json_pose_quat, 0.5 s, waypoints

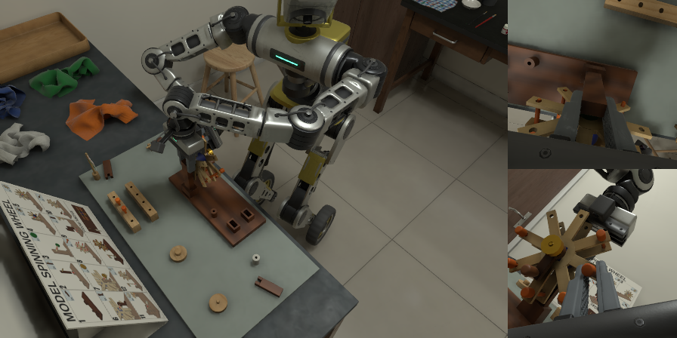R 410 -100 131, 80 33 51, -18 -67 72, 11. L 500 -52 145, 3 0 -100, -22 -97 -1, 25. Base. Camera 944 473 938, -52 -36 -77, -59 81 2
{"right": {"position": [0.410, -0.100, 0.131], "rotation": [0.251, 0.384, 0.315, 0.830], "gripper": 0.011}, "left": {"position": [0.500, -0.052, 0.145], "rotation": [0.003, -0.993, 0.113, -0.016], "gripper": 0.025}, "base": [0.000, 0.000, 0.000]}

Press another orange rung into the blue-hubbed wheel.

{"right": {"gripper": 0.026}, "left": {"position": [0.497, -0.053, 0.143], "rotation": [0.001, -0.993, 0.117, -0.008], "gripper": 0.000}}
